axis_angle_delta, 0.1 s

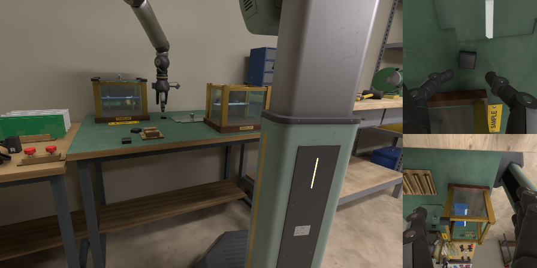R 415 -222 1074, -10 28 -95, -93 -38 -1, 126, tips 0 -75 145, 23 74 147, 0 74 147, -23 74 147. L 516 408 841, 0 1 -100, -100 -10 0, 46, tips 0 32 145, 23 -103 129, 0 -31 146, -23 -103 129. Base. Camera -588 359 1027, 95 -15 -29, -14 -99 3

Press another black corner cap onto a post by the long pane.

right position: 0.0 0.0 0.0; thumb: 0.0 0.0 0.0; index: 0.0 0.0 0.0; middle: 0.0 -0.1 0.0; ring: 0.0 0.0 0.0
left position: 0.2 -0.1 -0.6; rotation: -0.71 0.37 -0.60 0.4; gripper: 4.6; thumb: 0.0 0.0 0.0; index: 0.0 0.0 0.0; middle: 0.0 0.1 0.0; ring: 0.0 0.1 0.0
base: 0.0 0.0 0.0
